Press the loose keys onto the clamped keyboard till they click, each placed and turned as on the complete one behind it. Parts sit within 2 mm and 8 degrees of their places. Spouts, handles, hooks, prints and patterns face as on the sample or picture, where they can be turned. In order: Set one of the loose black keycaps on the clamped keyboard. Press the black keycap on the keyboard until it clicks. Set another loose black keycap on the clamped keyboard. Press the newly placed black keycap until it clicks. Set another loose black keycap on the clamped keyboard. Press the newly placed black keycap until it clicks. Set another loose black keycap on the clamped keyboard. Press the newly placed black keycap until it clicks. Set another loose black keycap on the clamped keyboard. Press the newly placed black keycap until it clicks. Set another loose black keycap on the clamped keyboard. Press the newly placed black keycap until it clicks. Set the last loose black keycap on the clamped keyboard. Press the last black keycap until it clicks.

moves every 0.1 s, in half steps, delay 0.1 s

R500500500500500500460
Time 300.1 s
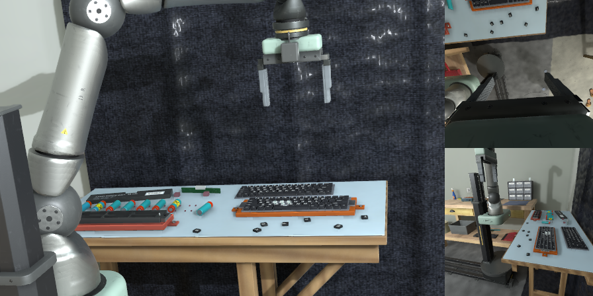C513 R532556576500600500597500476110e444501555

R502506502500498500460
R503514505500494500460
R509528514500488500460
R515544523500482500464
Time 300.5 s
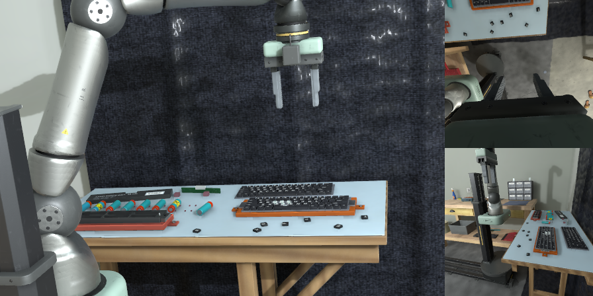C513 R532558577500600500598500479046e444501555

R521562530500474500500
R527580539500466500500
R530588545500462500500
R530592545500460500500
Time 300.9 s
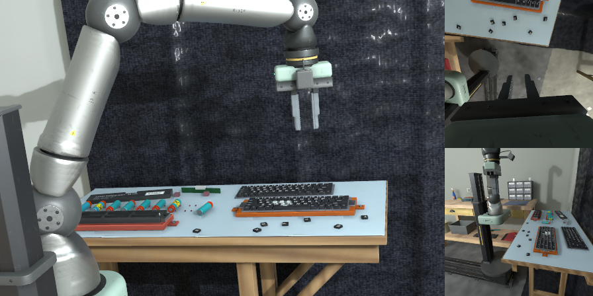C513 R537573585500600500600500501025e450504558

R530594545500460500500
R532594544500460500500
R532594546502460498500
R530594547502460498500
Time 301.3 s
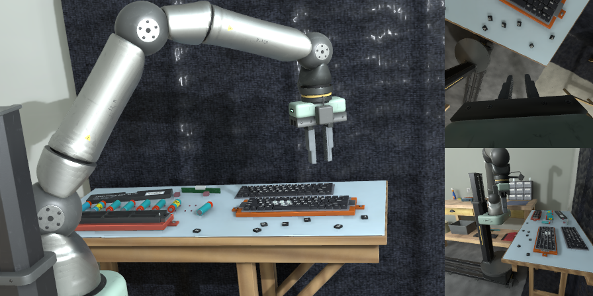C513 R544594595499600500595501531025e462511562

R530592545500460500500
R530590545500462500500
R527580539502466498500
R521566532502472498500
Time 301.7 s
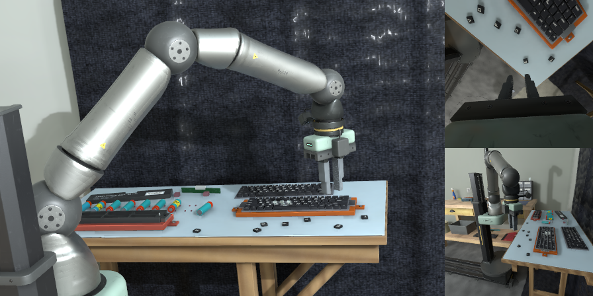C513 R551614604499600500582501558025e474522567

R515546523500480500500
R512530516500488500500
R506516507500494500500
hold
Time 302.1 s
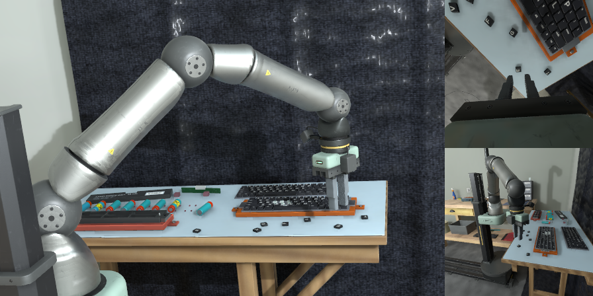C513 R554623609500600500573500568025e480529570

hold
R498500500
R498508500
R496520503
R494532501500498500500
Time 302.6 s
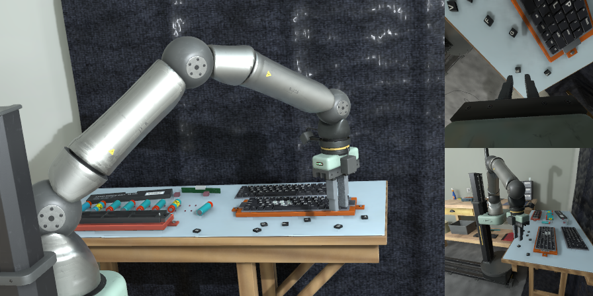C513 R554624609500600500573500569025e480530570

R494538501
R496536501
R498532500
R500520500
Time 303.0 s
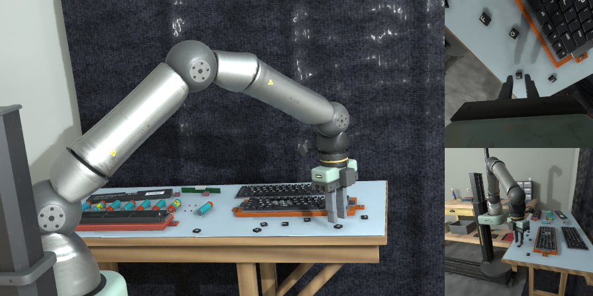C513 R553632610500600500572500569025e482532571

R500510500
R500504500
hold
hold
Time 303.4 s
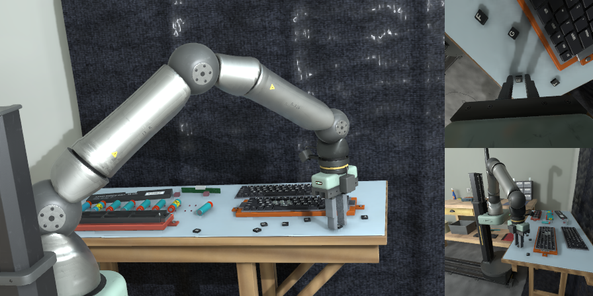C513 R553635610500600500572500569025e483533571

hold
R500500500500500500487
hold
hold
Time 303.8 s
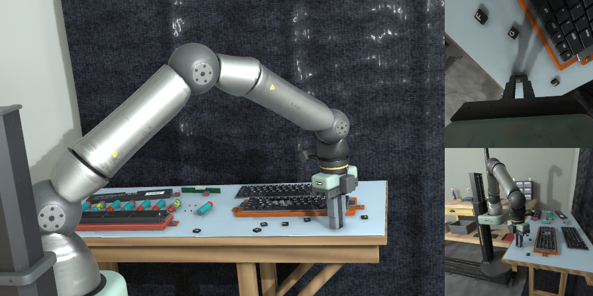C513 R553635610500600500572500569014e483533571

hold
R500500500500500500497
hold
R500496500
R500490500
R498480502500504500500
R495466507500510500500
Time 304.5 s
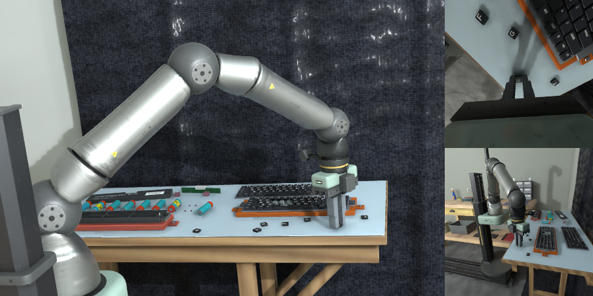C513 R553634609500600500572500569014e483533571

R489460517500524500500
R483464526500542500500
R475476536500558500500
R467486548500574500500
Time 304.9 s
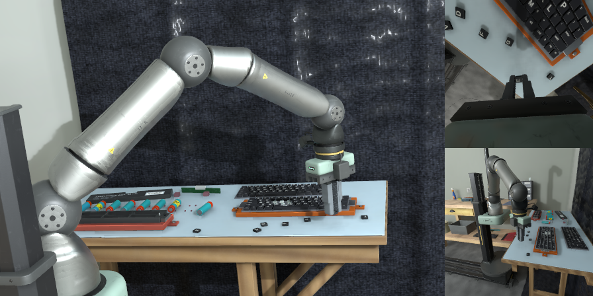C513 R550626613500600500584500555014e479529573

R462496553500584500500
R462500555500588500500
R462500555500590500500
R461500557500590500500
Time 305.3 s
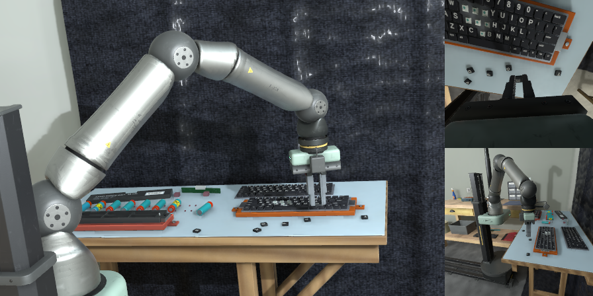C513 R543625624500600500600500497014e472527583

R461500557500590500500
R461500557500590500500
R460500555500590500500
R461500557500590500500
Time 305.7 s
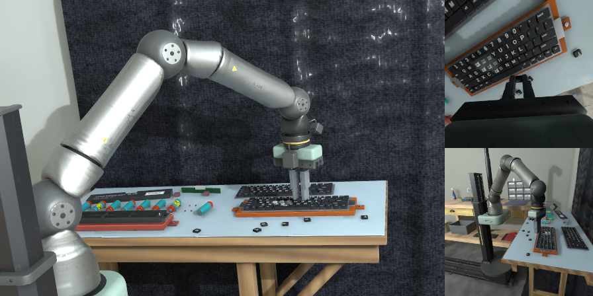C513 R534625636500600500576500434014e465527593

R460500555500590500500
R462500555500588500500
R466500550500580500500
R472502541500566502500
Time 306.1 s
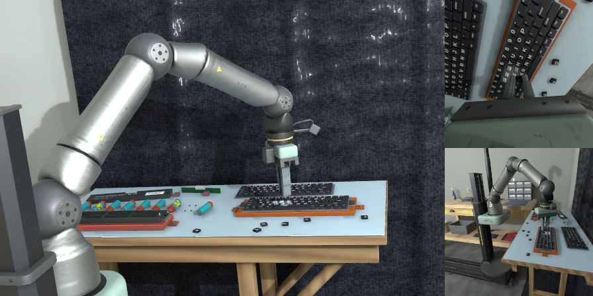C513 R526625649500600500518500402014e457528603

R479500529500548500500
R488498519500532500500
R492500512502518500500
hold
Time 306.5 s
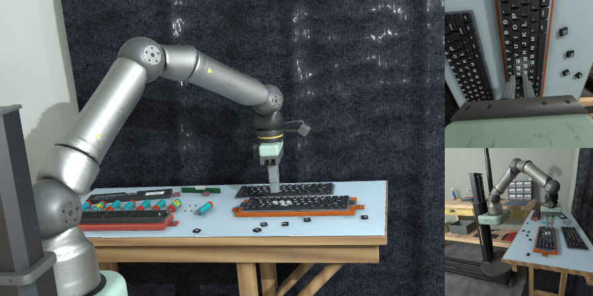C513 R521624656500600500479500402014e453530608

R500500500500500500500
hold
hold
R500510498
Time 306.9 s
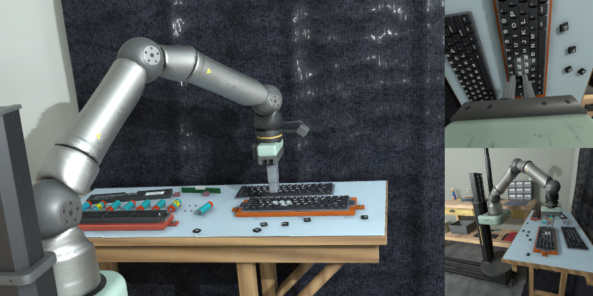C513 R521625656500600500476500403014e453530608

R499522496
R500526498
R500522498
R500516498
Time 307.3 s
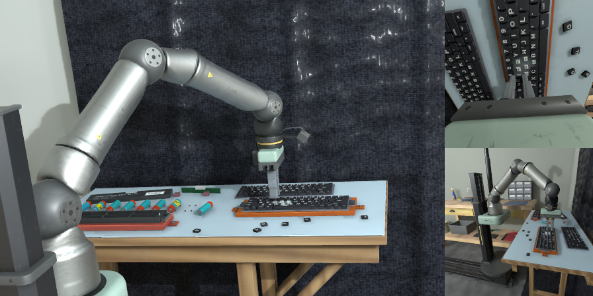C513 R520629656500600500476500403014e454531609

R500508500
R500504502
R500502500500500500506
hold
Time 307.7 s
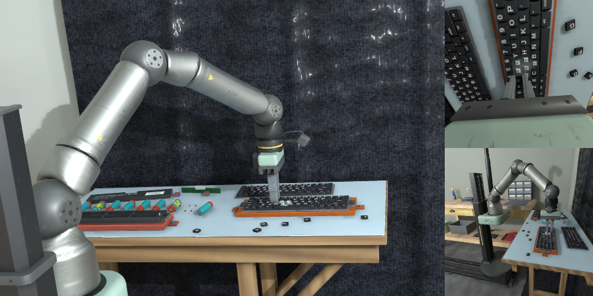C513 R520631656500600500476500403014e454532609

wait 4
R500496500
R500494500
R500494500
R500496500
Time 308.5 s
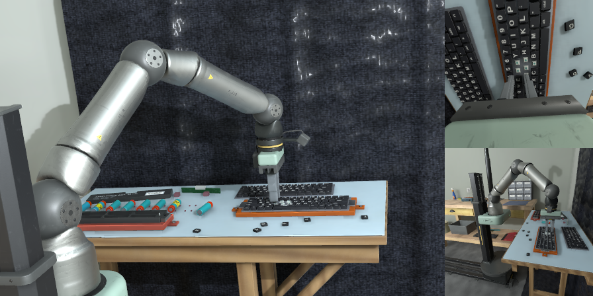C513 R520630656500600500476500403020e454531609

R500498500500500500480
hold
hold
hold
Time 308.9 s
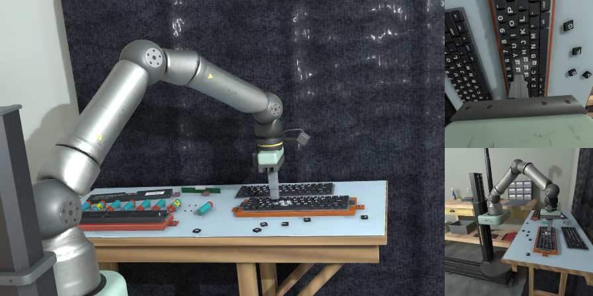C513 R520630656500600500476500403000e454531609

hold
R500504500
R500510500
R500516500
R500520500
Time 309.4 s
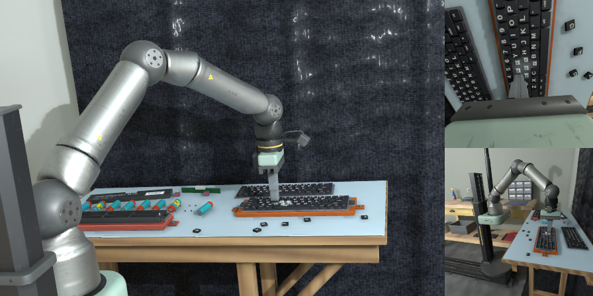C513 R520631656500600500476500403000e454532609

R498530500
R498538500
R498540500
hold
hold
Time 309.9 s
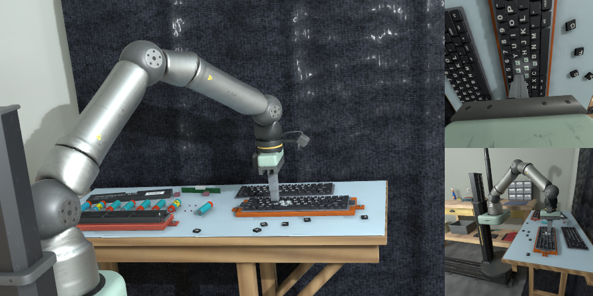C513 R520631656501600501476501403000e454532609

R498520500
R498502500
R498494498
R496488493500498500500
R495480475500490500500
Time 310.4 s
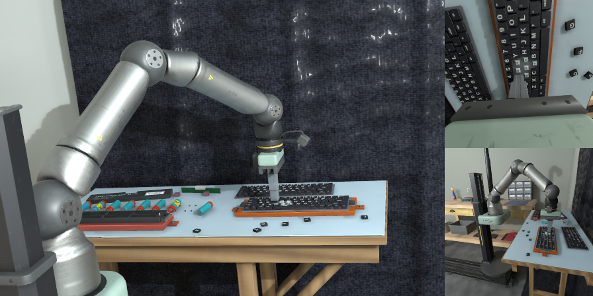C513 R520630656500600500476500403000e454532609

R488478453500480500525
R479484429500470500500
R473494410500464500500
R474500405500462500500
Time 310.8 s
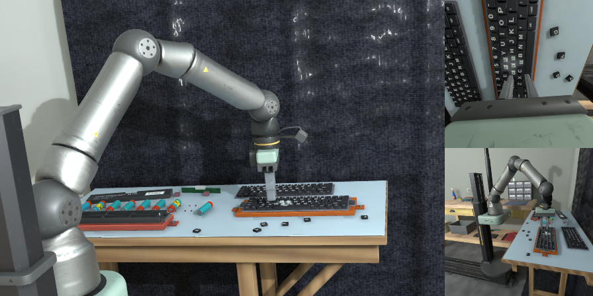C513 R517627646500600500490500400025e451524602

R476506413500464500500
R480512433498472500500
R487516456498482500500
R494522479500490500500
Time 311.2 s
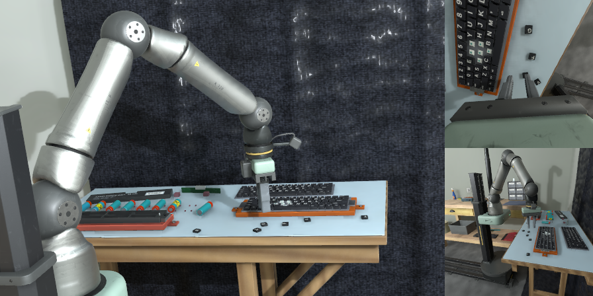C513 R512628627500600500516500401025e449515591

R498526490
R500526498
R500520500
R500514500
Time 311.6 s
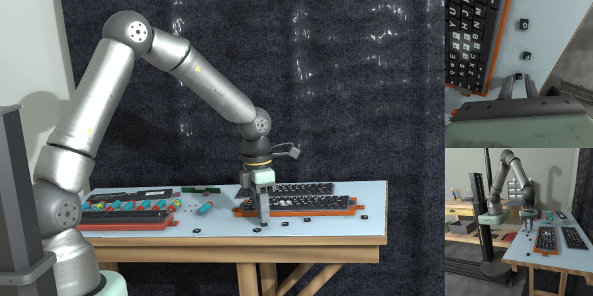C513 R511633624500600500521500402025e451515591

R500510500
hold
hold
hold
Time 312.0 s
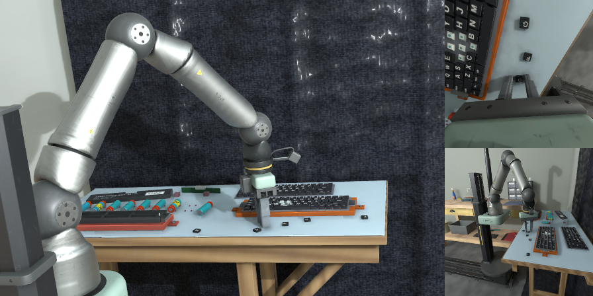C513 R511635624500600500521500402025e451516592

R500500502500500500487
hold
R500500500
hold
R500500500500500500497
hold
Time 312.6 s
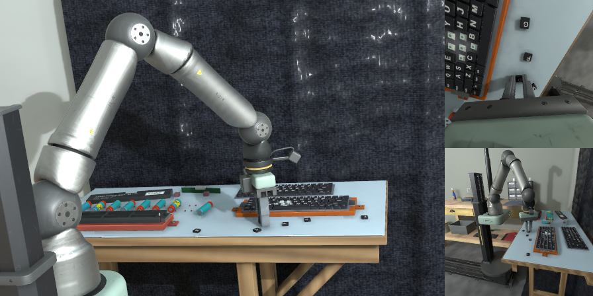C513 R511635625500600500521500402014e451516592

R500496500
R500490500
R500480500
R500468500
R500462502500508500500
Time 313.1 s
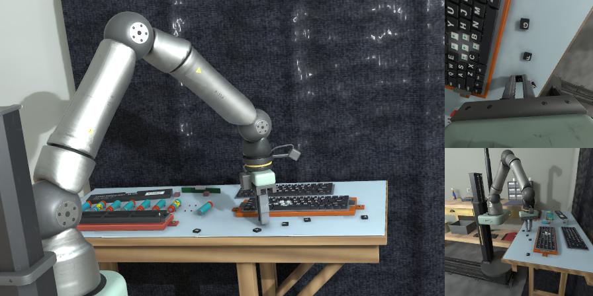C513 R511633625500600500521500402014e451515591

R502464508498518500500
R506474517498534500500
R509488525500552500500
R510496531500568500500
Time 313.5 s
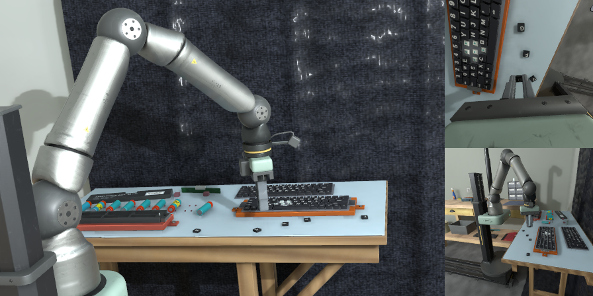C513 R512625627500600500507500400014e447514591

R512500538500580500500
R513500542500588500500
R515500542502592500500
R515500542502592500500
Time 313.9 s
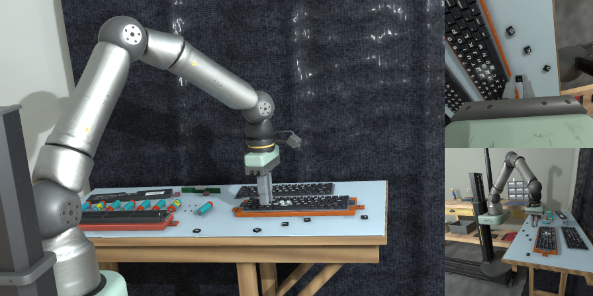C513 R514625634500600499450499413014e446518599

R515502542500592500500
R515502542500590500500
R513500540500590500500
R512500536500582500500
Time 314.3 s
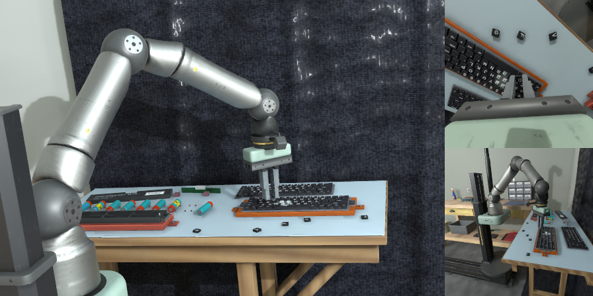C513 R518625644500600500406500465014e445525609

R511500532500566498500
R509500523500550498500
R503500516500532500500
R501500506500516500500
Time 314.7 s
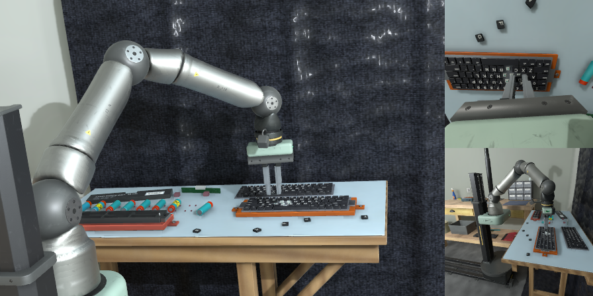C513 R520625651500600500401500516014e444532615

R502500502500506500500
hold
hold
hold
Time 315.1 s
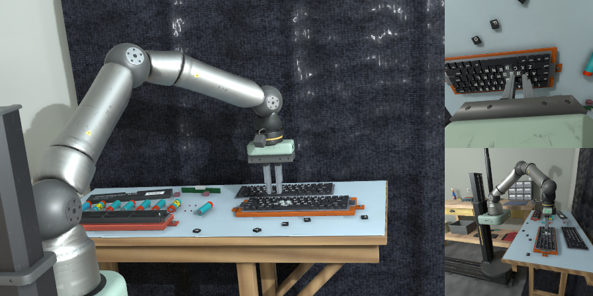C513 R520625651500600500403500524014e444533616

R500510500
R500522500
R500526500
R500522498
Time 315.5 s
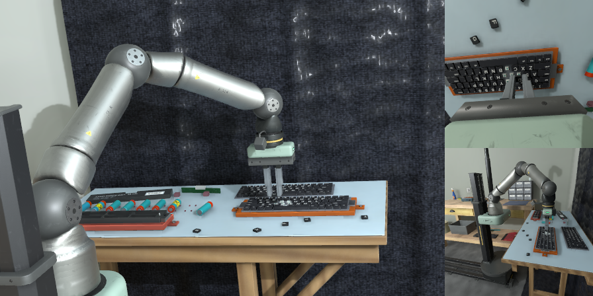C513 R520627651500600500403500524014e445533616

R500516500
R500510500
hold
R500500500500500500506
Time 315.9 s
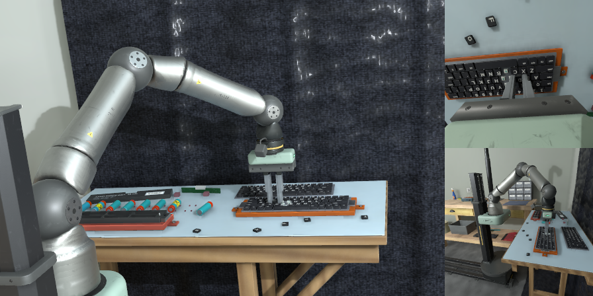C513 R520631651500600500403500524014e445535617

hold
hold
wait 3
R500496500
R500494500
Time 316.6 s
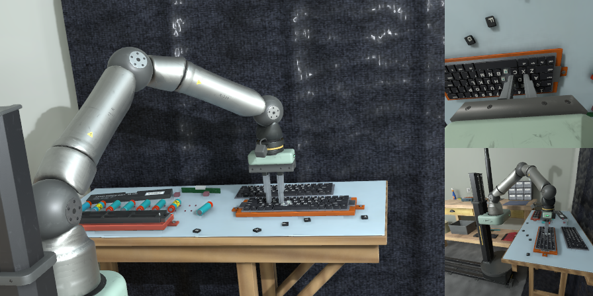C513 R520631651500600500403500524020e445535617

R500494500
hold
R500498500
R500500500500500500480
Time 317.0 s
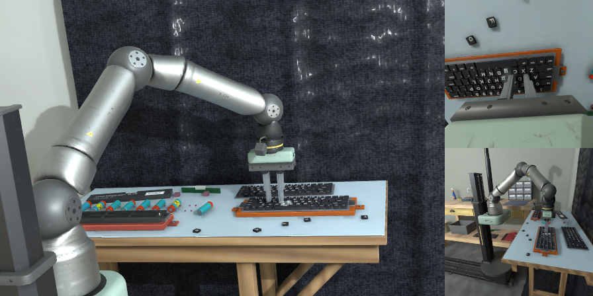C513 R520630651500600500403500524020e445535617

hold
hold
hold
hold
R500504500
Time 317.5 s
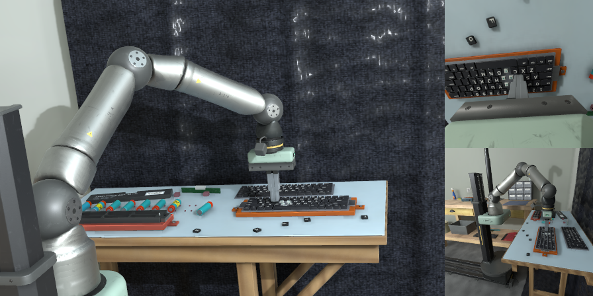C513 R520630651500600500403500524000e445535617

R500508500
R500516500
R500520500
R500532500
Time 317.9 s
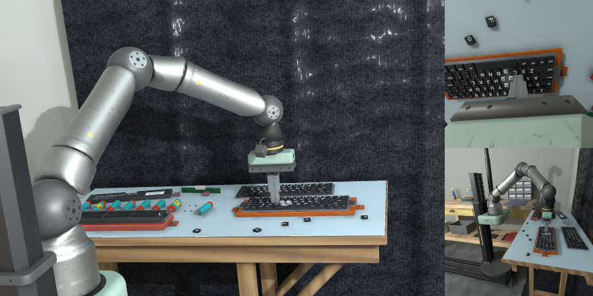C513 R520631651500600500403500524000e445535617

R500540500500500500500
R500542500
hold
hold
R500520500
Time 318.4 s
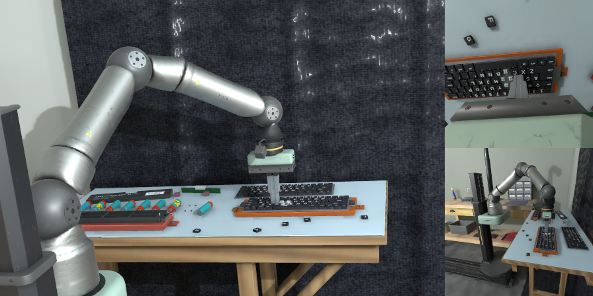C513 R520631651501600501403500524000e445535617

R500502500
R502494500
R502486498500494500500
R502480489500482500500
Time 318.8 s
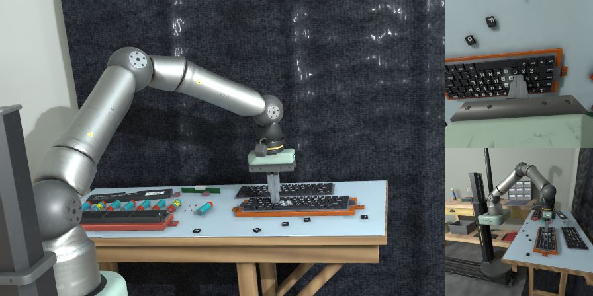C513 R520630651500600500403500523000e445535617

R502480479500468500525
R504486469500450500500
R504492462500434500500
R506498452500422500500
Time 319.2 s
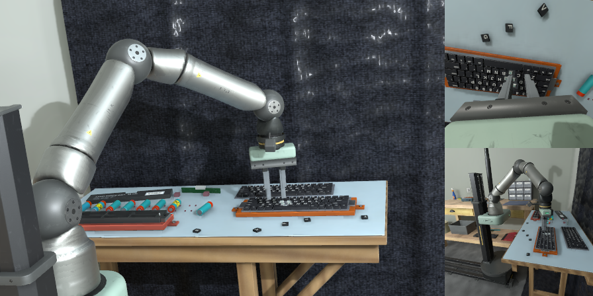C513 R521626646500600500400500493025e446530613

R505500448500414500500
R505500448500412500500
R505500448500412500500
R507502447500412500500
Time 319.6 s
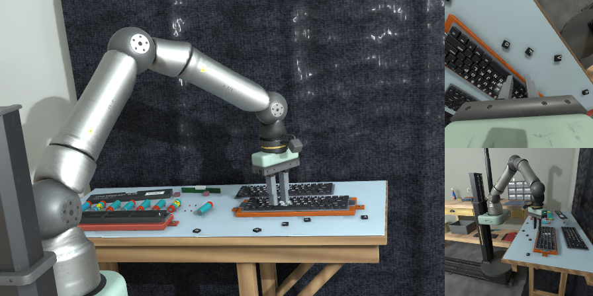C513 R522626635500600500424500435025e449524604

R508506449500416500500
R505512456498428500500
R503518465498442500500
R501522477500460500500
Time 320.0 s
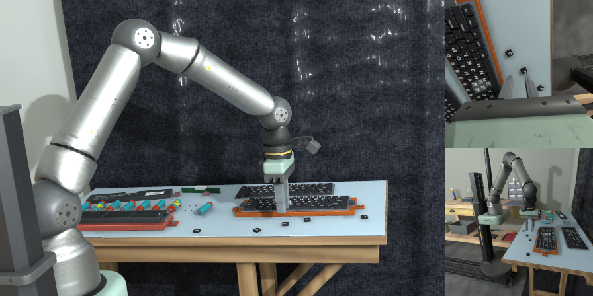C513 R523628624500600500473500404025e453520595

R501526485500478502500
R501524496500490500500
R502520500
R498514500500500500500
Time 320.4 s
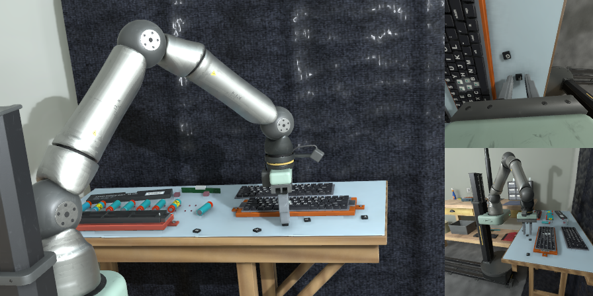C513 R524633622500600500489500401025e457520593

R500510500
hold
hold
hold
R500500500500500500487
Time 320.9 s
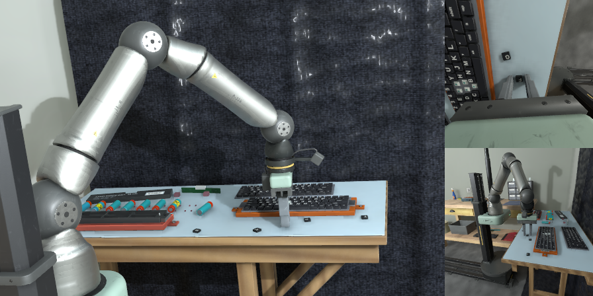C513 R524635622500600500489500401025e457521594

hold
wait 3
R500500500500500500497
R500496500
R500490500
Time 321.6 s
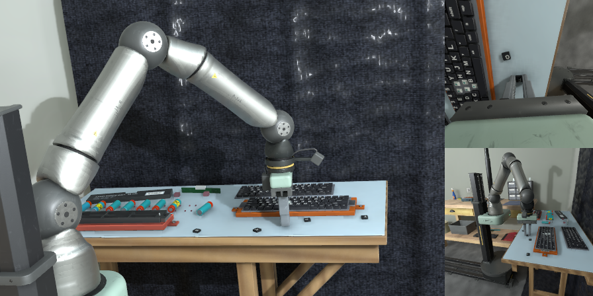C513 R524635622500600500489500401014e457521594

R498480502500504500500
R500468508500512500500
R501462516500528500500
R501464526500546500500
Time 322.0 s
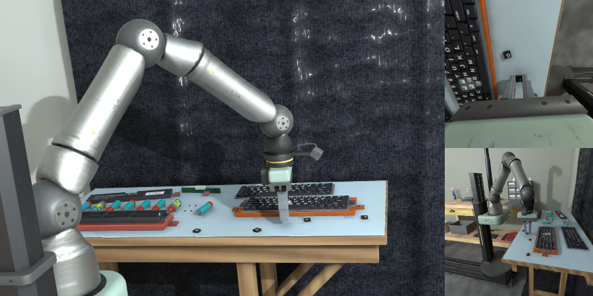C513 R523631623500600500485500401014e455520593

R500476537500564500500
R502488547500580500500
R503496554500592500500
R502498557500598500500
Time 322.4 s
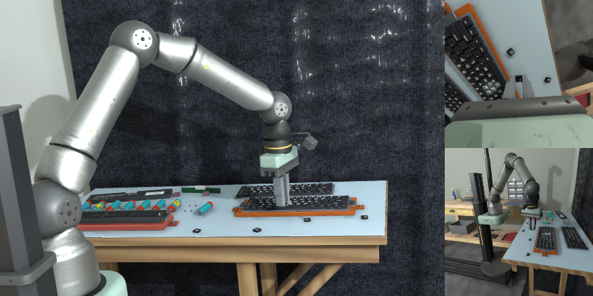C513 R524625630500600500442500419014e452521599

R502500557500598500500
R501500555500596500500
R502502551500586500500
R501500543500572500500
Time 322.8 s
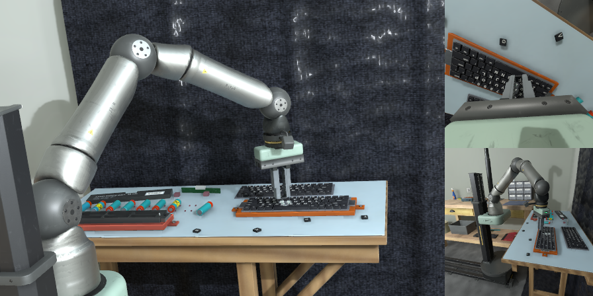C513 R524625643500600500402500479014e449529610

R502500530500554500500
R502500518500534498500
R500500510502518498500
hold
